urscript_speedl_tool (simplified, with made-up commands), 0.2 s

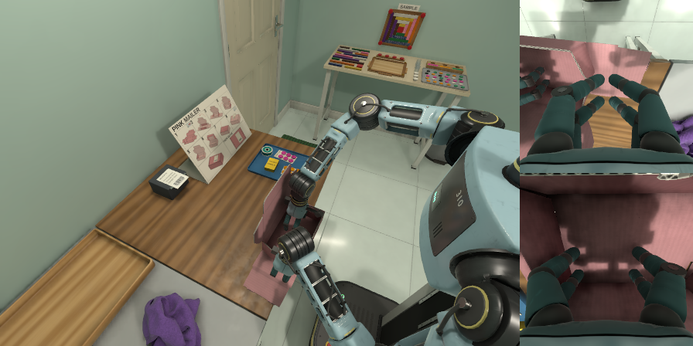R 142 843 540, 1 100 0, -49 0 -87, 69, tips 19 -43 131, 19 42 131, -19 43 131, -19 -43 131. L 76 765 327, -5 98 17, -44 13 -89, 4, tips 19 10 131, 19 -10 130, -19 -10 130, -19 12 131. Base. Camera 1636, 0 72 69, 100 0 0

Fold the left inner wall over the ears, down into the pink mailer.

right: speedl(in_tool([0.000, 0.000, 0.041, 0.00, 0.00, 0.00]), a=5)
right: rq_move(95)
right: set_thumb([0.000, 0.000, 0.000])
right: set_index([0.000, 0.000, 0.000])
right: set_middle([0.000, 0.000, 0.000])
right: set_ring([0.000, 0.000, 0.000])
left: speedl(in_tool([-0.004, -0.017, 0.007, 0.18, 0.11, 0.00]), a=5)
left: rq_move(242)
left: set_thumb([0.000, 0.000, 0.000])
left: set_index([0.000, -0.011, 0.005])
left: set_middle([0.000, -0.006, 0.005])
left: set_ring([0.000, 0.000, 0.000])
set_base([0.000, 0.000, 0.00])
